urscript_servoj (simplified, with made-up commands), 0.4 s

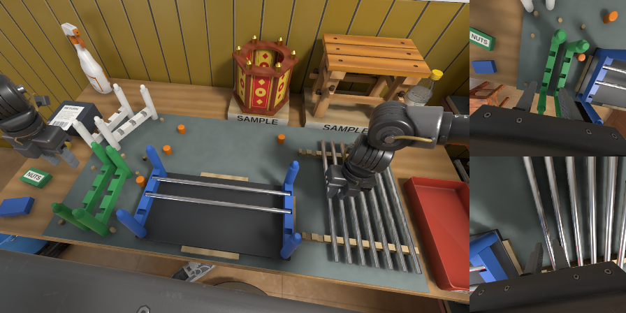R joints 85 34 -112 106 -67 -10 -20, 468 -246 96, -1 1 -100, 1 -100 -1, 20. L joints 114 76 -120 117 -81 1 -49, 385 499 230, 0 1 -100, 1 -100 -1, 43. Torso joints 851. Base. Head 9 54. Camera 122 10 717, 57 9 -81, 15 -99 0
right: servoj([1.4794, 0.5958, -1.9516, 1.8439, -1.1676, -0.1792, -0.3574])
right: rq_move(208)
left: servoj([1.9832, 1.3186, -2.0964, 2.0459, -1.4163, 0.0249, -0.8533])
left: rq_move(155)
set_torso([0.851])
set_base([0.000, 0.000, 0.0000])
set_head([0.1499, 0.9498])

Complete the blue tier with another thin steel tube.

right: servoj([1.4674, 0.5940, -1.9542, 1.8360, -1.1577, -0.1941, -0.3633])
left: servoj([1.9825, 1.3170, -2.0966, 2.0449, -1.4157, 0.0251, -0.8529])
